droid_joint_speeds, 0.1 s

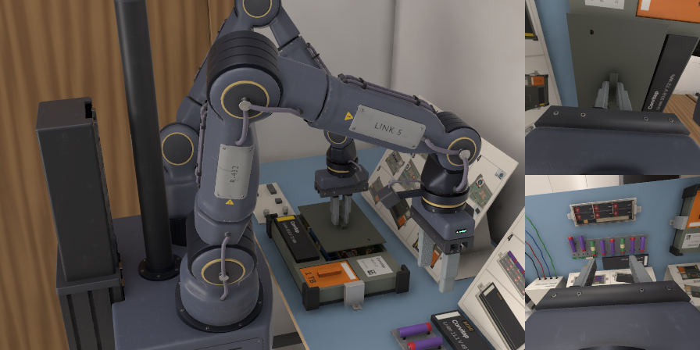R joints 8 4 -4 105 -21 68 -4, 375 -342 242, 0 0 -100, 0 100 0, 60. L joints -20 35 -4 116 -28 38 131, 390 109 82, 0 1 -100, -100 0 0, 13. Torso joints 538. Base. Camera -84 -1099 845, 21 87 -45, 97 -25 -3

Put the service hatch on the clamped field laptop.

[0.00, 0.00, 0.00, 0.00, 0.00, 0.00, 0.00, 0.45, -0.02, 0.03, -0.01, 0.00, -0.01, -0.03, 0.02, 1.00, 0.000, 0.000, 0.000, 0.00]
